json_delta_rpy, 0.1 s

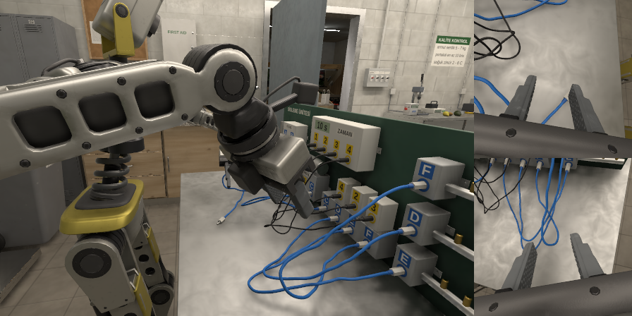R 341 -395 284, 54 25 -81, 42 -91 0, 45. L 355 43 130, -6 -66 -75, -100 8 0, 44. Base. Camera 197 -696 445, 20 94 -29, 98 -21 1

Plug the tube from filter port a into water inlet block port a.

{"left": {"position": {"x": -6.7, "y": 2.7, "z": -9.5}, "rotation": {"roll": 0.1, "pitch": 0.1, "yaw": -5.9}}}
